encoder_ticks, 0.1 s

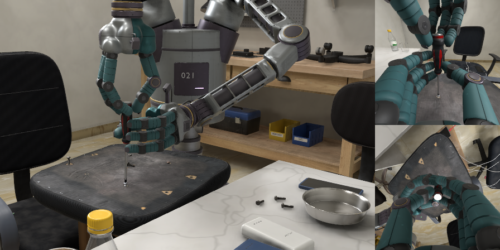R joints -5 57 -13 69 -12 54 81, 845 -238 209, 0 -1 -100, 23 -97 1, 22, tips 0 -24 231, 37 7 232, 0 26 235, -37 16 234. L joints 31 103 41 88 119 43 -136, 828 -239 118, 75 -67 -1, -67 -75 0, 17, tips 0 26 232, 37 -25 234, 0 -20 235, -37 -14 234. Torso joints 175. Camera 2074 -177 461, -97 8 -25, 8 100 1
1996,2697,1899,2829,1912,2666,2973,22,0,-24,231,37,7,232,0,26,235,-37,16,234,2406,3225,2510,3053,3404,2542,502,17,0,26,232,37,-25,234,0,-20,235,-37,-14,234,175

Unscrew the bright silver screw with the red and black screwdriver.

2035,2687,1973,2837,1847,2669,2703,7,0,-16,228,37,8,232,0,18,232,-37,12,233,2407,3224,2509,3053,3402,2541,503,2,0,21,230,37,-23,234,0,-17,233,-37,-12,233,175
